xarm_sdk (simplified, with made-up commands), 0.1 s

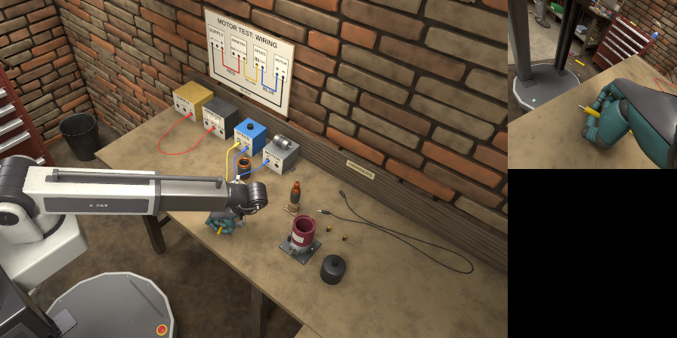R 471 -288 845, -16 -6 -98, -38 92 0, 0, tips 18 34 103, 19 60 104, 6 36 87, -9 31 78, -18 32 70. Base. Camera 11 -858 1957, 50 46 -74, 68 -73 1
arm.set_servo_cartesian([471.2, -288.4, 845.1, 179.8, -10.1, -157.5])
arm.set_gripper_position(0)
arm.move_thumb(17.7, 33.6, 103.2)
arm.move_index(19.1, 60.0, 104.1)
arm.move_middle(6.2, 36.1, 86.8)
arm.move_ring(-8.8, 31.4, 78.2)
arm.move_little(-18.3, 32.5, 69.9)
base.move(0.0, 0.0, 0.0)

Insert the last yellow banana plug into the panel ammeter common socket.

arm.set_servo_cartesian([471.2, -288.5, 842.5, 179.8, -10.1, -157.5])
arm.move_thumb(17.7, 36.1, 104.2)
arm.move_index(19.1, 56.1, 103.1)
arm.move_middle(6.1, 36.2, 87.0)
arm.move_ring(-8.8, 31.1, 77.7)
arm.move_little(-18.1, 32.4, 70.1)
base.move(0.1, 0.0, 0.0)
